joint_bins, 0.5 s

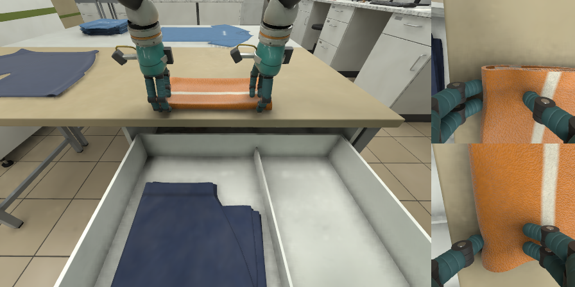R joints 96 30 -109 58 104 -53 46, 607 -116 214, 18 0 -98, 98 1 18, 43, tips 0 -30 145, 12 30 147, -12 29 147. L joints 89 34 -97 59 -87 59 46, 608 135 213, 18 0 -98, 98 1 18, 43, tips 0 31 145, 12 -30 147, -12 -30 146. Torso joints 485. Base. Head 0 43. Camera 191 0 437, 73 0 -68, 0 -100 0

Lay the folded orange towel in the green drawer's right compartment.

126 125 130 119 130 125 122 50 128 134 128 128 123 128 128 122 128 127 125 129 121 130 129 123 56 128 123 128 128 134 128 128 132 128 128 128 128 128 128 128
